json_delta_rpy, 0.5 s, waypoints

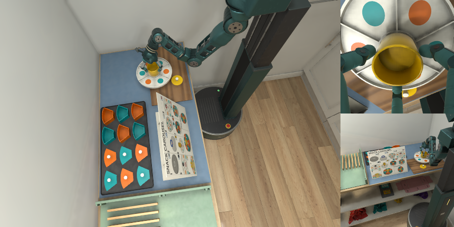R 507 -82 99, 0 0 -100, -92 -40 0, 77, tips 0 -46 152, 41 23 152, -40 23 152. Base. Camera 434 668 1117, 1 -37 -93, -99 14 -6

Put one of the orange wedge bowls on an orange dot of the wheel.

{"arm": {"position": {"x": 0.6, "y": 0.9, "z": 13.3}, "rotation": {"roll": 0.0, "pitch": -0.2, "yaw": 0.2}, "grip": 0.59, "thumb": {"thumb_x": 0.0, "thumb_y": -5.0, "thumb_z": 0.0}, "index": {"index_x": 4.8, "index_y": 2.9, "index_z": 0.0}, "middle": {"middle_x": -4.8, "middle_y": 2.9, "middle_z": 0.0}}}
